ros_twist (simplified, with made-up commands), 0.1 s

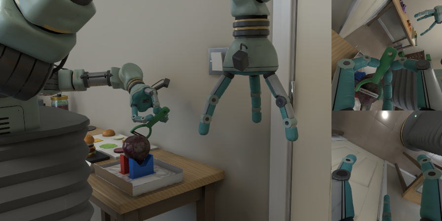R 397 -347 251, 0 0 -100, 0 100 0, 142, tips 0 -82 147, 71 41 147, -71 41 147. L 510 90 187, -17 -87 -46, -10 -45 89, 21, tips 0 17 131, 23 -12 133, -12 -3 129. Base. Camera -84 -739 386, 60 78 -17, 79 -61 -3

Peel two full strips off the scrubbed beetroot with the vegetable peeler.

right_twist: {linear: {x: 0.000, y: 0.000, z: 0.000}, angular: {x: 0.00, y: 0.00, z: 0.00}}
right_gripper: {position: 0.142}
right_thumb: {thumb_x: 0.000, thumb_y: 0.000, thumb_z: 0.000}
right_index: {index_x: 0.000, index_y: 0.000, index_z: 0.000}
right_middle: {middle_x: 0.000, middle_y: 0.000, middle_z: 0.000}
left_twist: {linear: {x: -0.023, y: -0.068, z: -0.034}, angular: {x: 0.58, y: 0.01, z: -0.38}}
left_gripper: {position: 0.006}
left_thumb: {thumb_x: 0.000, thumb_y: 0.000, thumb_z: 0.000}
left_index: {index_x: 0.000, index_y: 0.000, index_z: 0.000}
left_middle: {middle_x: 0.000, middle_y: 0.000, middle_z: 0.000}
cmd_vel: {linear: {x: 0.000, y: 0.000}, angular: {z: 0.00}}
